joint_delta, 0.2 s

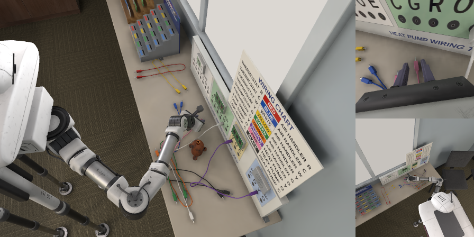R joints 51 86 -99 116 -122 44 36, 792 156 814, 53 46 -71, 66 -75 0, 32. Torso joints 570. Base. Camera 609 -462 1850, 6 52 -85, 99 -12 0

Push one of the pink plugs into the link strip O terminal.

R497498491499478500525500
